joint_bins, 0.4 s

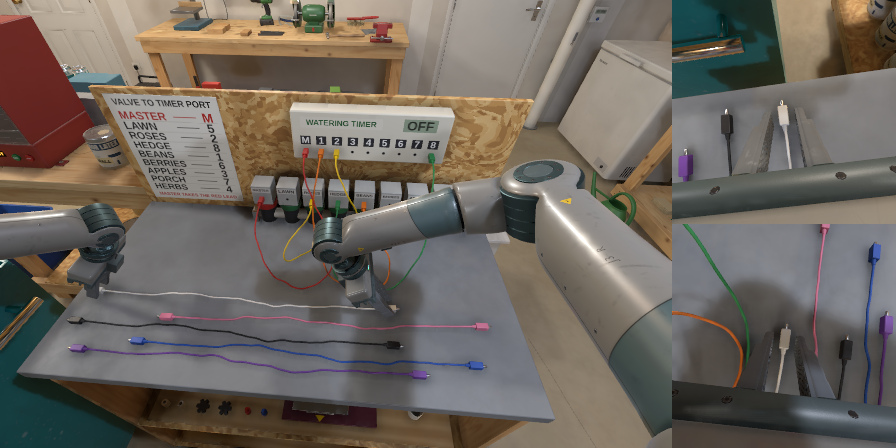R joints 82 8 -113 95 -102 97 -2, 532 -86 24, 2 -50 -86, -100 -5 0, 30. L joints 84 67 -116 95 58 -77 130, 533 635 24, 0 50 -87, 100 0 0, 30. Torso joints 803. Base. Head 4 44. Camera 139 9 671, 71 5 -70, 7 -100 0

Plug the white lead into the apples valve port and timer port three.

127 127 128 127 128 128 128 0 128 128 128 127 128 128 128 1 128 128 128 128 128 128
